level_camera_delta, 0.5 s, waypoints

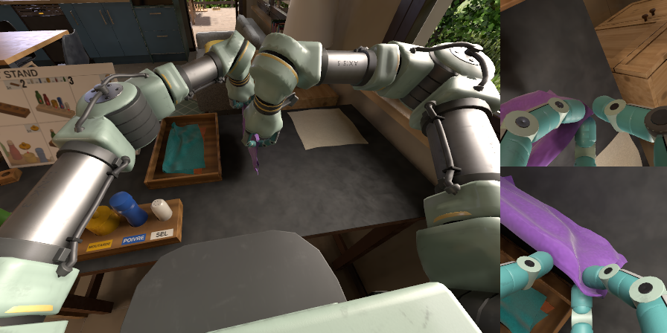R 18 339 394, -12 94 31, 13 32 -94, 20, tips 0 -37 147, 8 3 146, -8 3 146. L -25 340 613, 3 82 58, -22 -55 80, 7, tips 0 17 147, 8 -3 146, -8 -3 146. Base. Head -10 48. Camera 478, 0 75 66, 100 0 0

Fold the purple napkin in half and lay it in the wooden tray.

R525516484499500499485t500500500i496500499m504499498 L525518484498500500493t500500499i497501498m504500498 B500500500 E500500
